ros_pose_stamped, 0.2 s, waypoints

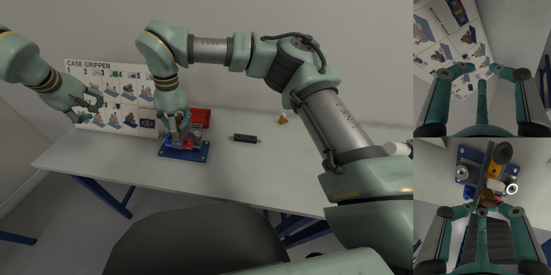R 473 35 161, 0 0 -100, -53 -85 0, 21, tips 0 -19 146, 16 9 146, -16 9 146. L 546 295 219, 55 7 -83, -84 12 -54, 32, tips 0 24 147, 21 -12 147, -21 -12 147. Base. Camera 106 -10 495, 68 -10 -72, -15 -99 0
right_pose: {position: {x: 0.4731, y: 0.0351, z: 0.1609}, orientation: {x: -0.961, y: 0.275, z: 0.002, w: 0.001}}
right_gripper: {position: 0.0212}
right_thumb: {thumb_x: 0.0000, thumb_y: -0.0189, thumb_z: 0.1464}
right_index: {index_x: 0.0159, index_y: 0.0088, index_z: 0.1462}
right_middle: {middle_x: -0.0163, middle_y: 0.0093, middle_z: 0.1462}
left_pose: {position: {x: 0.5461, y: 0.2951, z: 0.2186}, orientation: {x: -0.645, y: 0.708, z: -0.164, w: 0.237}}
left_gripper: {position: 0.0318}
left_thumb: {thumb_x: 0.0000, thumb_y: 0.0239, thumb_z: 0.1468}
left_index: {index_x: 0.0207, index_y: -0.0119, index_z: 0.1468}
left_middle: {middle_x: -0.0207, middle_y: -0.0119, middle_z: 0.1467}
base: {forward: 0.0000, left: 0.0000, turn_left: 0.000}

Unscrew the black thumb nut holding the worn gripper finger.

right_pose: {position: {x: 0.4733, y: 0.0353, z: 0.1607}, orientation: {x: -0.855, y: 0.518, z: -0.002, w: 0.001}}
right_gripper: {position: 0.0244}
right_thumb: {thumb_x: 0.0000, thumb_y: -0.0193, thumb_z: 0.1460}
right_index: {index_x: 0.0175, index_y: 0.0107, index_z: 0.1460}
right_middle: {middle_x: -0.0178, middle_y: 0.0099, middle_z: 0.1460}
left_pose: {position: {x: 0.5460, y: 0.2950, z: 0.2186}, orientation: {x: -0.645, y: 0.708, z: -0.163, w: 0.237}}
left_gripper: {position: 0.0319}
left_thumb: {thumb_x: 0.0000, thumb_y: 0.0240, thumb_z: 0.1468}
left_index: {index_x: 0.0212, index_y: -0.0115, index_z: 0.1466}
left_middle: {middle_x: -0.0212, middle_y: -0.0116, middle_z: 0.1466}
base: {forward: 0.0000, left: -0.0001, turn_left: 0.000}
